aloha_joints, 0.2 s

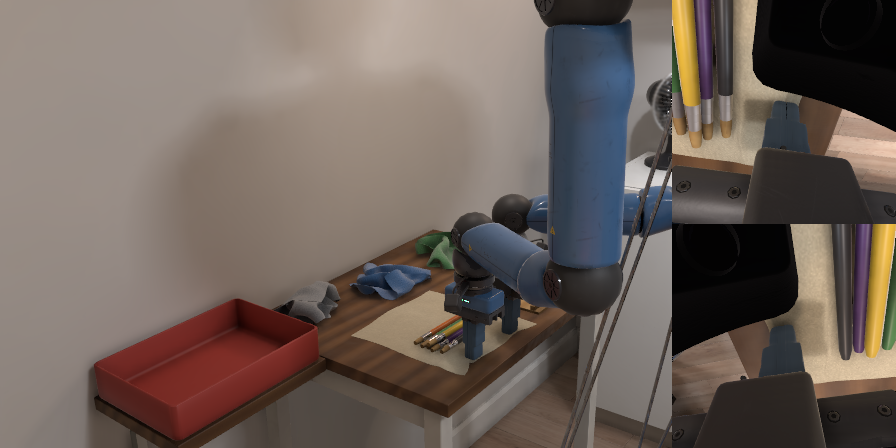R joints -34 -8 97 0 -89 -57, 334 -46 13, 0 0 -100, 100 2 0, 0. L joints -29 -11 100 0 -89 -60, 331 76 13, 0 0 -100, -100 -2 0, 0. Torso joints 738. Base. Camera -393 1121 702, 67 -66 -33, -71 -70 -5
[-0.504, -0.185, 1.739, 0.003, -1.550, -1.050, 0.00, -0.587, -0.135, 1.692, 0.002, -1.554, -1.001, 0.00, 0.738, 0.000, 0.000, 0.000]

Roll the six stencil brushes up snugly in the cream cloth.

[-0.513, -0.201, 1.748, 0.005, -1.547, -1.041, 0.05, -0.597, -0.149, 1.700, 0.003, -1.550, -0.990, 0.00, 0.738, 0.000, 0.000, 0.000]
